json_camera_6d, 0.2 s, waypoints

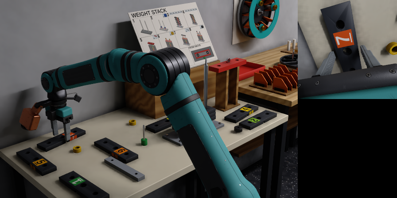R -342 140 1617, 3 93 36, 76 21 -62, 65. Camera 719, -3 -94 -35
{"arm": {"position": [-0.342, 0.140, 1.617], "rotation": [0.652, -0.288, 0.701, 0.757, 0.211, -0.618], "gripper": 0.065}}

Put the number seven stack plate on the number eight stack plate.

{"arm": {"position": [-0.341, 0.151, 1.622], "rotation": [0.652, -0.288, 0.701, 0.757, 0.213, -0.617], "gripper": 0.065}}
